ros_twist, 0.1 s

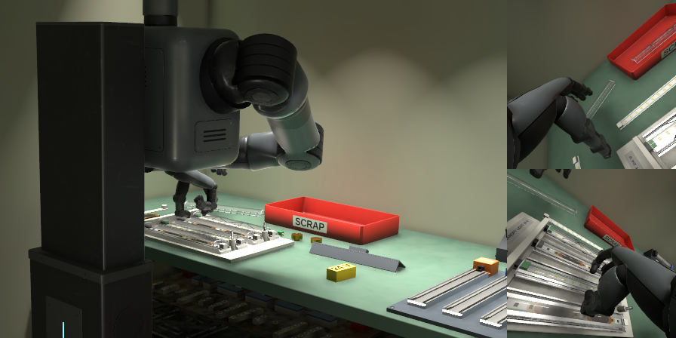R 344 194 923, 0 -4 -100, 96 -29 1, 20, tips 17 21 108, 26 72 110, 6 43 74, -13 40 66. L 540 362 986, 1 -1 -100, -99 11 -1, 96, tips 17 13 122, 29 -106 123, 6 -107 125, -18 -107 121. Base. Camera -890 -1035 1331, 75 64 -16, 65 -76 2

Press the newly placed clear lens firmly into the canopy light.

right_twist: {linear: {x: 0.003, y: -0.001, z: -0.020}, angular: {x: 0.00, y: 0.00, z: 0.04}}
right_gripper: {position: 0.019}
right_thumb: {thumb_x: 0.000, thumb_y: 0.000, thumb_z: 0.000}
right_index: {index_x: 0.000, index_y: 0.000, index_z: 0.000}
right_middle: {middle_x: 0.000, middle_y: 0.000, middle_z: 0.000}
right_ring: {ring_x: 0.000, ring_y: 0.000, ring_z: 0.000}
left_twist: {linear: {x: 0.000, y: 0.000, z: 0.000}, angular: {x: 0.00, y: 0.00, z: 0.00}}
left_gripper: {position: 0.096}
left_thumb: {thumb_x: 0.000, thumb_y: 0.000, thumb_z: 0.000}
left_index: {index_x: 0.000, index_y: 0.000, index_z: 0.000}
left_middle: {middle_x: 0.000, middle_y: 0.000, middle_z: 0.000}
left_ring: {ring_x: 0.000, ring_y: 0.000, ring_z: 0.000}
cmd_vel: {linear: {x: 0.000, y: 0.000}, angular: {z: 0.00}}
